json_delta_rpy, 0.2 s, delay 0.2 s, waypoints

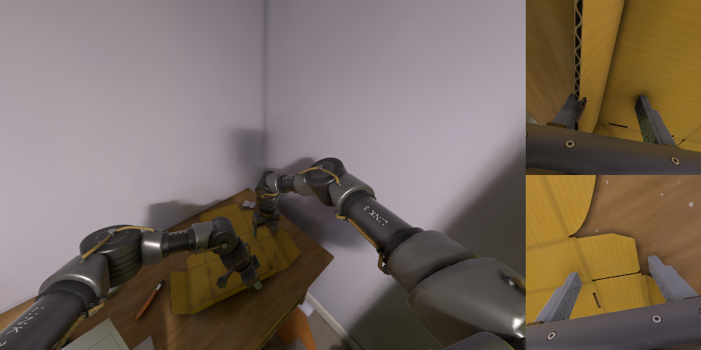R 641 -165 872, -1 7 -100, 15 -99 -7, 85. L 463 -79 858, 3 -30 -95, 99 16 -2, 58. Base. Camera 150 -22 1548, 79 -22 -57, -26 -97 0

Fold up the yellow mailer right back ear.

{"right": {"position": {"x": 5.7, "y": 3.1, "z": -20.0}, "rotation": {"roll": 0.0, "pitch": 0.3, "yaw": -0.2}}, "left": {"position": {"x": 0.0, "y": -0.3, "z": -9.6}, "rotation": {"roll": -0.1, "pitch": 1.7, "yaw": -0.3}}}
